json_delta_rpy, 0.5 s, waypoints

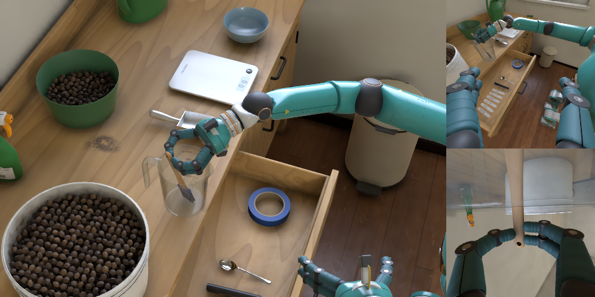R 790 34 327, 62 74 -26, -77 64 -1, 10, tips 0 -16 130, 12 11 130, -12 11 130. L 361 258 479, 38 -78 -50, -91 -42 -3, 126, tips 0 75 145, 12 -74 147, -12 -74 147. Camera 367 946 1540, 20 -62 -76, -94 -34 2

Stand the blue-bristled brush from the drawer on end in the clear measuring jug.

{"right": {"position": {"x": -7.4, "y": -9.0, "z": 10.0}, "rotation": {"roll": -2.3, "pitch": 2.4, "yaw": -0.1}, "grip": 0.18, "thumb": {"thumb_x": 0.0, "thumb_y": -8.6, "thumb_z": 0.1}, "index": {"index_x": 0.0, "index_y": 10.0, "index_z": 0.2}, "middle": {"middle_x": 0.0, "middle_y": 9.9, "middle_z": 0.1}}, "left": {"position": {"x": 0.4, "y": 0.0, "z": 0.0}}}
